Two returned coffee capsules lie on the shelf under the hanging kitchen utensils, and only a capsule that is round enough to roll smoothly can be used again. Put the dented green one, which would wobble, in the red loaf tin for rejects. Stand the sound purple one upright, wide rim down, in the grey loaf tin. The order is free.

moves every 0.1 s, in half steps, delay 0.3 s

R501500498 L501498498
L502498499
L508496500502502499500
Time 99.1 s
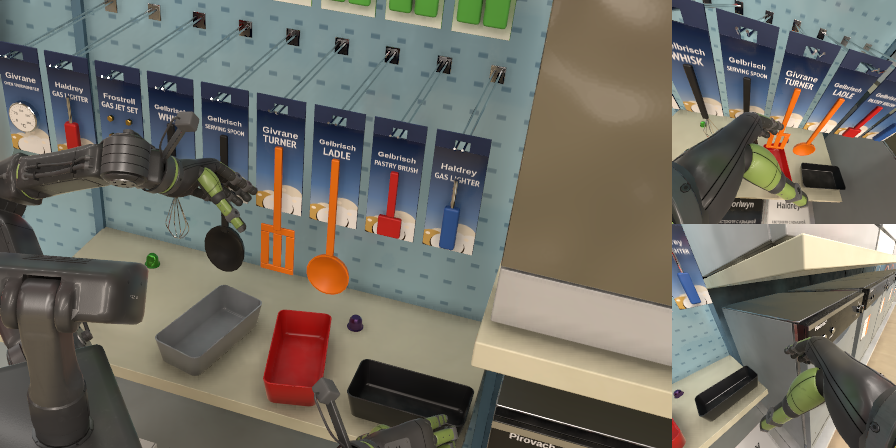C533 R536727471508565576597476510096t515488623i521606624m504606625r487607622l472604602e521761384 L473685547575566492496492400096t515512623i521394624m504394625r487393622l472396602e372686549

L518494501506506493500
L529492502508512488500e513522514
L538492504511516484500e515534521
L544488506514518481500e521538522
R502498499 L548484507517518476500e521544522
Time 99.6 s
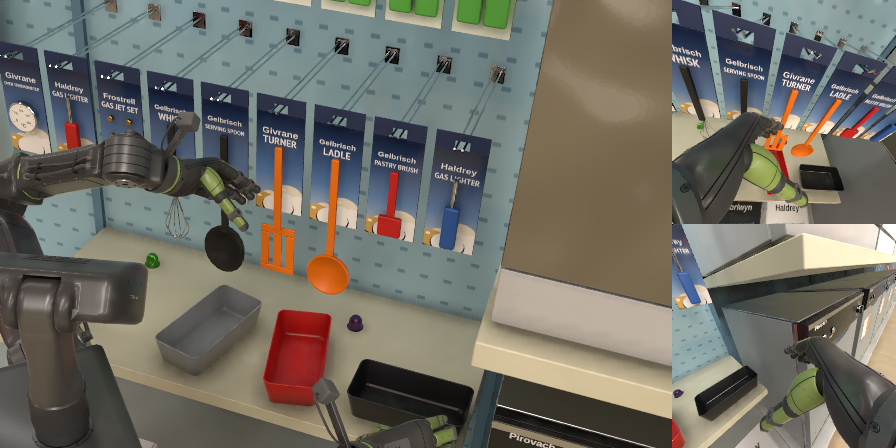C533 R536727471508565576597476510096t515488623i521606624m504606625r487607622l472604602e521761384 L475685548576565492494494400096t515512623i521394624m504394625r487393622l472396602e373687549

L550480507521520470500e521554522
L545478510525520468500e518562519
L538480514528520466500e512570516
Re501500498 L527480516533518463500e509582511
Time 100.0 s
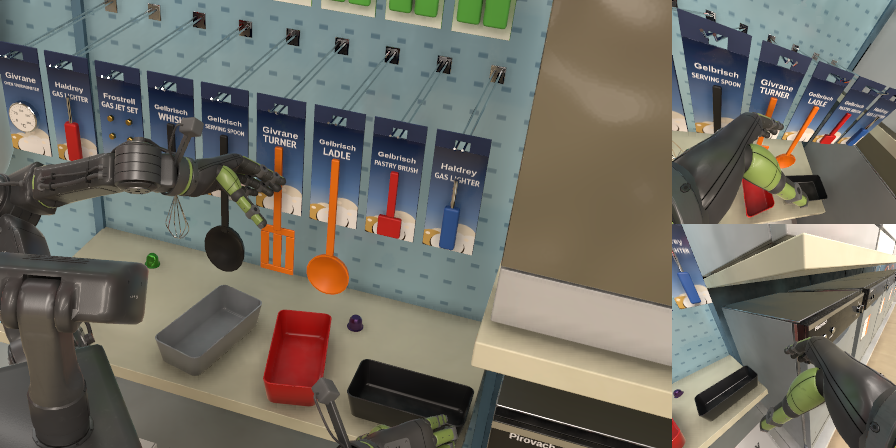C533 R536727471508565576597476510096t515488623i521606624m504606625r487607622l472604602e521761384 L484682549583554487481506402096t515512623i521394624m504394625r487393622l472396602e377694554

L514482518537514463500e505592504
L500492523544508462500e496596493
L483498524549502464500e482594481
L469510523552496471500e473590470
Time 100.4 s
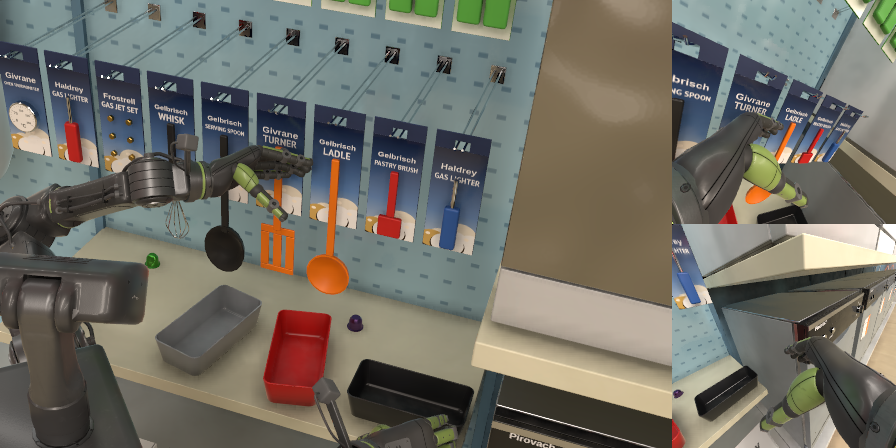C533 R536727471508565576597476510096t515488623i521606624m504606625r487607622l472604602e521761383 L493677552593534483471535411096t515512623i521394624m504394625r487393622l472396602e380713557

L457522519556492476500e462586458
L449534513562488484500e452578447
L444548507566484493500e447568438
L444560501567482504500e442556430
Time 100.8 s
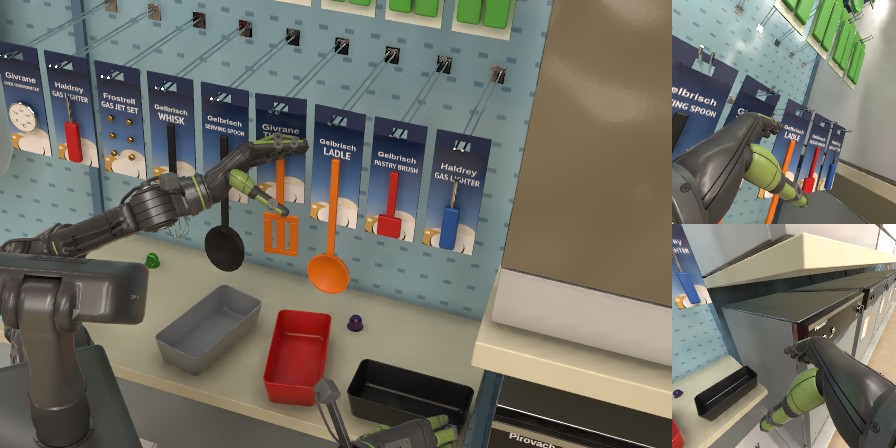C533 R536727471508565576597476510096t515488623i521606624m504606625r487607622l472604602e521761383 L490677557598517490481567428096t515512623i521394624m504394625r487393622l472396602e376728553

L444574493567482512500e438542423
L445584487566482522500
L450594486564484532500
L452596487560488537500e443502420
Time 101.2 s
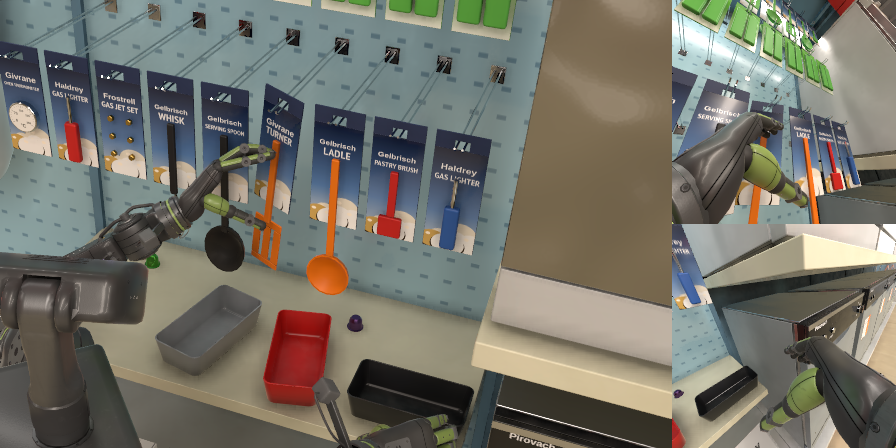C533 R536727471508565576597476510096t515488623i521606624m504606625r487607622l472604602e521761383 L477689560599513509490596473096t515512623i521394624m504394625r488393622l472396602e362745536

L450600486557490543500e447494421
L450596486550492545500e452484427
L451592489541494547500e458478435
L453584491533498544500
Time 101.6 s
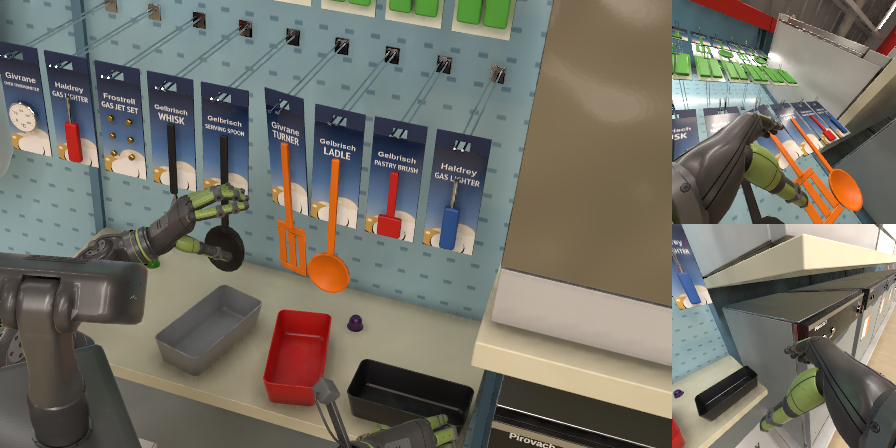C533 R536727471508565576597476510096t515488623i521606624m504606625r487607622l472604602e521761383 L466707558593525527471595512096t515512623i521394624m504394625r488393622l472396602e351747522

L455572492528500541500
L460558493522500535500e478476461
L466544495515498527500
L478528498509500519500
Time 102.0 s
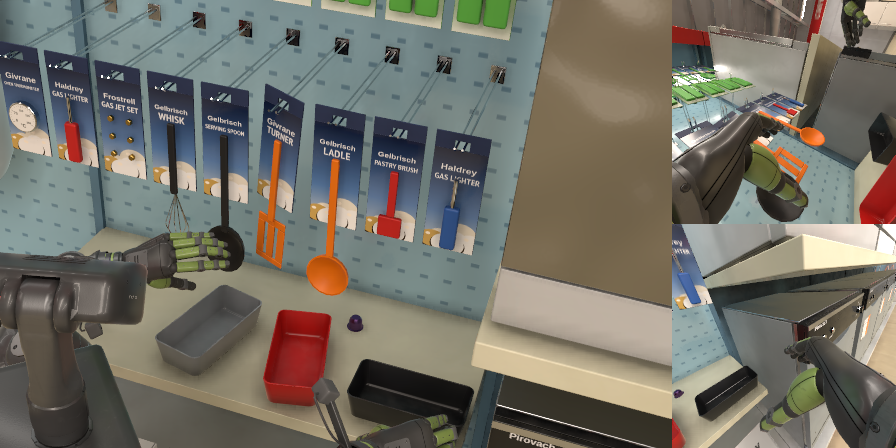C533 R536727471508565576597476510096t515488623i521606624m504606625r487607622l472604602e521761383 L453730556579544543440569540096t515512623i521394624m504394625r488393622l472396602e341741505

L490514499505500512500
L498504499
L502500499500500500500
hold
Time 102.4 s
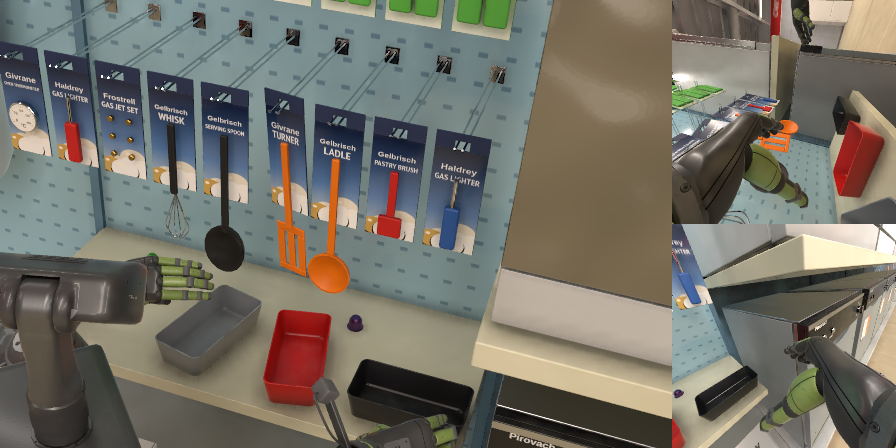C533 R536727471508565576596476510096t515488623i521606624m504606625r487607622l472604602e521761383 L445740556570552549428552547096t515512623i521394624m504394625r487393622l472396602e338738500

hold
hold
hold
L505496497
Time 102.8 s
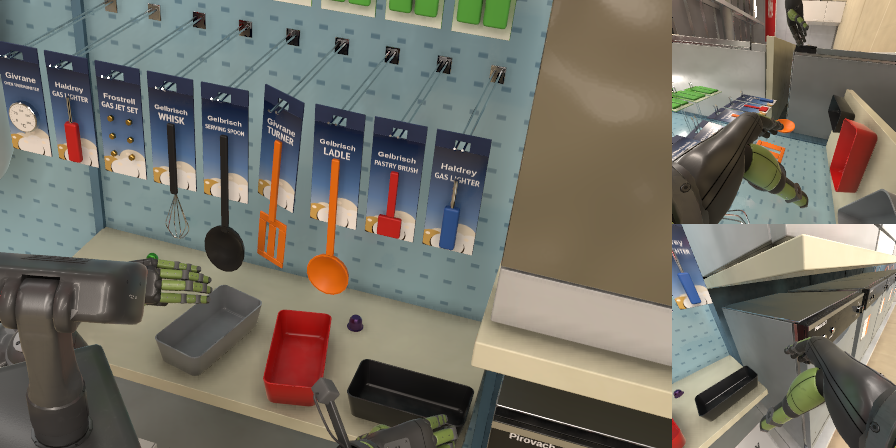C533 R536727471508565576597476510096t515488623i521606624m504606625r487607622l472604602e521761383 L445740556570553549428551547096t515512623i521394624m504394625r487393622l472396602e338738500

hold
hold
hold
hold
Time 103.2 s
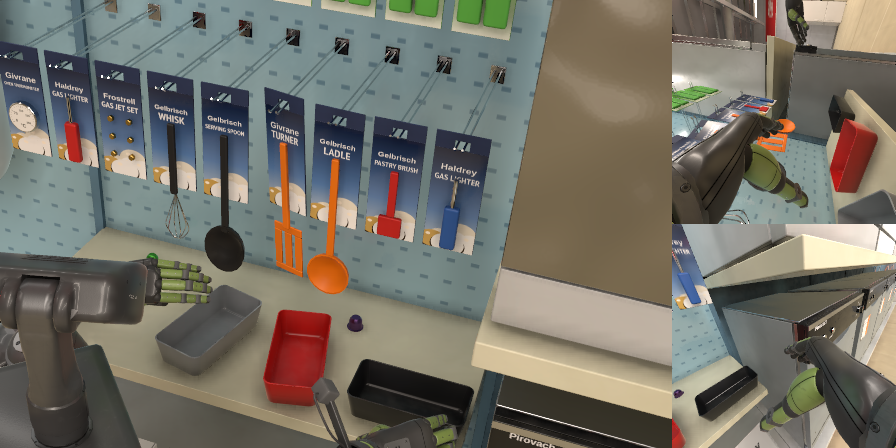C533 R536727471508565576597476510096t515488623i521606624m504606625r487607622l472604602e521761383 L445740556570553549428551547096t515512623i521394624m504394625r487393622l472396602e338738500

hold
hold
hold
hold
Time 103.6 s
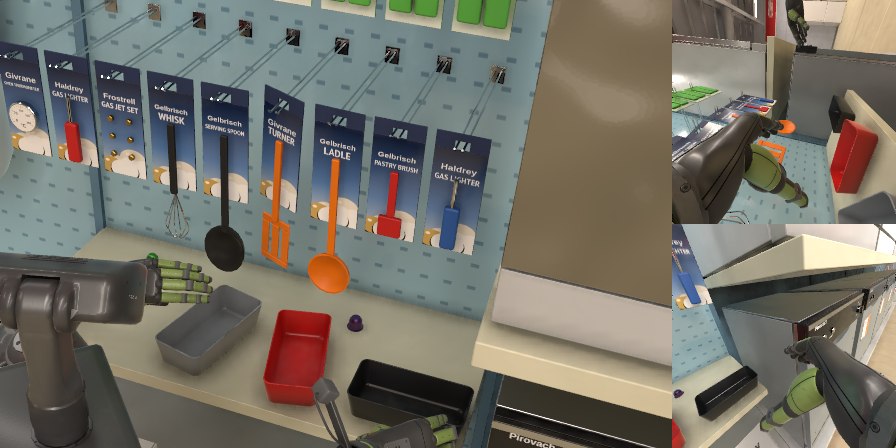C533 R536727471508565576597476510096t515488623i521606624m504606625r487607622l472604602e521761383 L445740556570553549428551547096t515512623i521394624m504394625r487393622l472396602e338738500

hold
hold
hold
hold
